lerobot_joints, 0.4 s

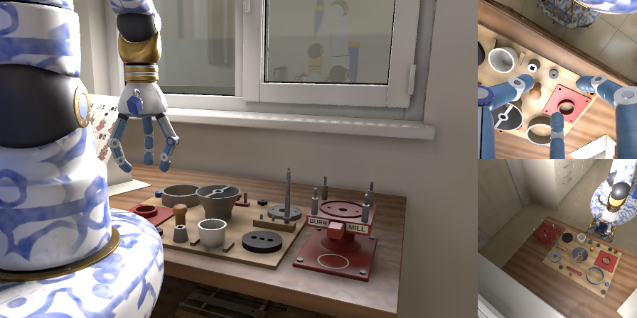R joints -26 3 -11 136 0 42 -75, 342 75 175, -1 -1 -100, 0 100 -1, 58, tips 0 -40 147, 31 18 146, -31 18 146. Torso joints 529. Camera -244 -387 352, 89 41 -23, 42 -91 0
{"j1.pos": -25.7, "j2.pos": 2.8, "j3.pos": -10.8, "j4.pos": 135.5, "j5.pos": 0.4, "j6.pos": 42.5, "j7.pos": -75.3, "grip.pos": 41, "thumb_x.pos": 0.0, "thumb_y.pos": -40.2, "thumb_z.pos": 146.5, "index_x.pos": 30.7, "index_y.pos": 17.7, "index_z.pos": 146.4, "middle_x.pos": -31.0, "middle_y.pos": 17.7, "middle_z.pos": 146.4, "t1.pos": 528.8}

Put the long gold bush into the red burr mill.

{"j1.pos": -26.2, "j2.pos": 4.1, "j3.pos": -10.3, "j4.pos": 135.2, "j5.pos": 1.2, "j6.pos": 41.1, "j7.pos": -75.0, "grip.pos": 42, "thumb_x.pos": 0.0, "thumb_y.pos": -38.1, "thumb_z.pos": 146.2, "index_x.pos": 32.7, "index_y.pos": 18.6, "index_z.pos": 146.5, "middle_x.pos": -33.0, "middle_y.pos": 18.7, "middle_z.pos": 146.5, "t1.pos": 528.8}
